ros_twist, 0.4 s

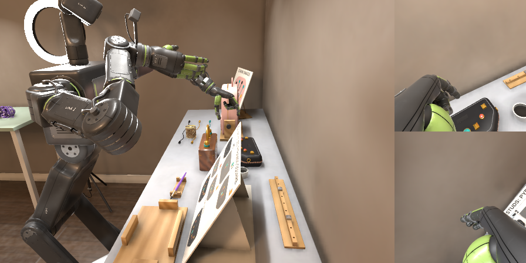R 410 -20 509, 45 89 -2, 82 -42 -38, 96, tips 15 -12 123, 21 106 124, 4 106 125, -13 107 122, -28 104 102. L 522 275 222, 18 -27 -95, -98 -2 -18, 47, tips 15 -4 124, 15 -90 125, 6 -43 74, -10 -41 66, -21 -39 59. Base. Camera 545 -870 577, -14 93 -35, 99 13 -5

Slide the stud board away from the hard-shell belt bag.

right_twist: {linear: {x: -0.007, y: 0.000, z: 0.002}, angular: {x: 0.00, y: 0.00, z: 0.00}}
right_gripper: {position: 0.096}
right_thumb: {thumb_x: 0.000, thumb_y: 0.000, thumb_z: 0.000}
right_index: {index_x: 0.000, index_y: 0.000, index_z: 0.000}
right_middle: {middle_x: 0.000, middle_y: 0.000, middle_z: 0.000}
right_ring: {ring_x: 0.000, ring_y: 0.000, ring_z: 0.000}
right_little: {little_x: 0.000, little_y: 0.000, little_z: 0.000}
left_twist: {linear: {x: -0.006, y: 0.000, z: 0.003}, angular: {x: 0.00, y: 0.00, z: 0.00}}
left_gripper: {position: 0.047}
left_thumb: {thumb_x: 0.000, thumb_y: 0.000, thumb_z: 0.000}
left_index: {index_x: 0.000, index_y: 0.000, index_z: 0.000}
left_middle: {middle_x: 0.000, middle_y: 0.000, middle_z: 0.000}
left_ring: {ring_x: 0.000, ring_y: 0.000, ring_z: 0.000}
left_little: {little_x: 0.000, little_y: 0.000, little_z: 0.000}
cmd_vel: {linear: {x: -0.220, y: 0.000}, angular: {z: 0.004}}
